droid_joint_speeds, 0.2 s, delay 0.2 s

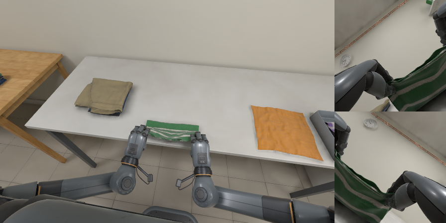R joints 21 46 -87 102 -79 -79 124, 444 -57 897, 86 11 -50, 50 7 87, 1, tips 16 35 125, 24 52 125, 6 53 125, -13 48 122. L joints 1 56 -65 106 -90 -68 131, 441 152 901, 87 -5 -50, -50 5 -87, 0, tips 16 -36 125, 24 -52 125, 6 -53 126, -13 -48 121. Torso joints 716. Base. Head 9 52. Camera 125 11 1465, 61 9 -78, 15 -99 0

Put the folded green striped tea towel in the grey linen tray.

[0.04, 0.18, 0.18, 0.47, 0.52, 0.22, -0.41, 1.00, 0.000, 0.000, 0.000, 0.000, 0.000, 0.000, 0.000, 0.000, 0.000, 0.000, 0.000, 0.000, 0.00, 0.17, 0.19, 0.46, 0.62, 0.28, -0.51, 1.00, 0.000, 0.000, 0.000, 0.000, 0.000, 0.000, 0.000, 0.000, 0.000, 0.000, 0.000, 0.000, 0.000, 0.000, 0.000, 0.00, 0.00, 0.00]
